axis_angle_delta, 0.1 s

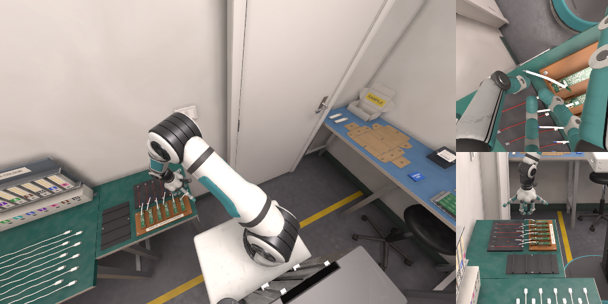R 513 231 871, 3 -23 -97, -10 97 -23, 19, tips 0 -18 147, 113 -37 129, 11 14 147, -11 14 146, -113 -37 129. Base. Camera 13 158 1731, 58 -26 -77, -40 -92 0

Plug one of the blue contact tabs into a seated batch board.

position: -0.3 -0.7 0.0; rotation: -0.03 -0.01 1.00 22.5; gripper: 2.0; thumb: 0.0 0.0 0.0; index: 0.0 0.0 0.0; middle: 0.0 0.0 0.0; ring: 0.0 0.0 0.0; little: 0.1 0.0 0.0
base: 0.0 0.0 0.0
